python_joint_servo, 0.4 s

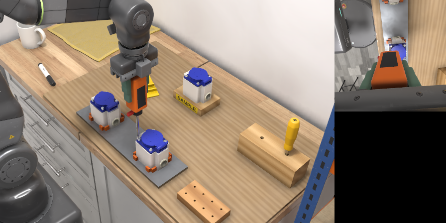R joints 3 7 99 0 75 -94, 390 -83 263, 0 0 -100, 100 2 0, 42. Torso joints 486. Base. Camera -133 -793 991, 49 56 -67, 75 -66 1
arm.servo_j([0.051, 0.114, 1.724, -0.003, 1.304, -1.638])
arm.gripper.move(0.042)
torso.move(0.486)
base.move(0.000, 0.000, 0.000)

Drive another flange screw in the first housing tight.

arm.servo_j([0.055, 0.130, 1.751, -0.001, 1.259, -1.638])
arm.gripper.move(0.032)
